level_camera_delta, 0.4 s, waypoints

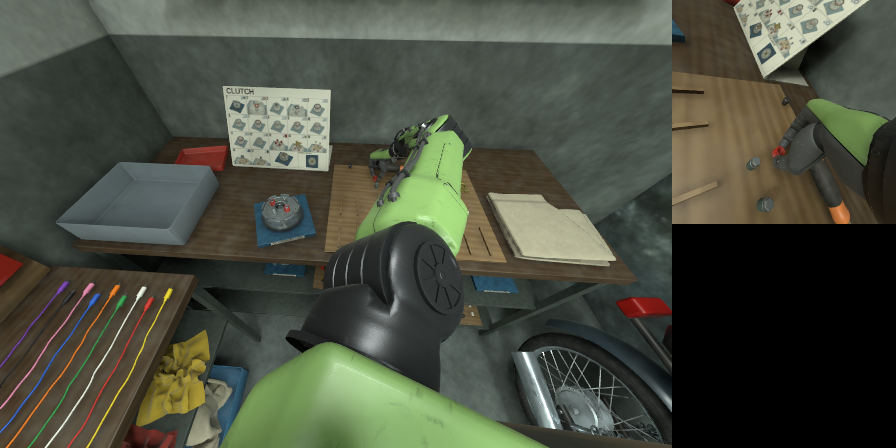R 160 588 704, -1 100 -1, -64 0 76, 6, tips 15 31 124, 16 60 126, 7 44 68, -10 41 60. Base. Head -66 52. Camera 620, 0 79 61, 100 0 0

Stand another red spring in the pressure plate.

R500469500500500500494t500504499i501495499m500500500r500500500 B500500500
